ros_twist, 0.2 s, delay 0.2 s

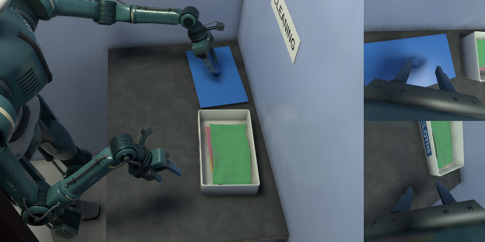R 492 -165 122, 53 12 -84, 84 3 54, 59. L 637 333 89, 45 -22 -87, -23 -97 13, 59. Base. Camera 549 -780 1206, -2 60 -80, 100 3 0

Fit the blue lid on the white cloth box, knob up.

right_twist: {linear: {x: -0.013, y: -0.004, z: -0.001}, angular: {x: 0.00, y: -0.04, z: 0.00}}
right_gripper: {position: 0.059}
left_twist: {linear: {x: 0.002, y: 0.049, z: -0.025}, angular: {x: 0.16, y: -0.11, z: -0.33}}
left_gripper: {position: 0.059}
cmd_vel: {linear: {x: 0.000, y: 0.000}, angular: {z: 0.00}}
